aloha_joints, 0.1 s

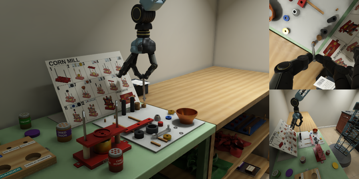R joints 47 68 17 69 -22 46 -34, 714 -514 173, 0 0 -100, 99 15 0, 3, tips 0 -14 175, 30 108 170, 0 12 178, -30 105 172. Torso joints 810. Camera 320 546 431, 37 -89 -28, -92 -38 -1
[0.824, 1.185, 0.291, 1.197, -0.380, 0.807, -0.592, 0.02, 0.000, -0.014, 0.175, 0.030, 0.108, 0.170, 0.000, 0.012, 0.178, -0.030, 0.105, 0.172, 0.810]

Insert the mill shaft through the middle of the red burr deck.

[0.803, 1.098, 0.290, 1.301, -0.369, 0.793, -0.552, 0.00, 0.000, -0.002, 0.169, 0.030, 0.103, 0.173, 0.000, -0.009, 0.168, -0.030, 0.109, 0.170, 0.810]
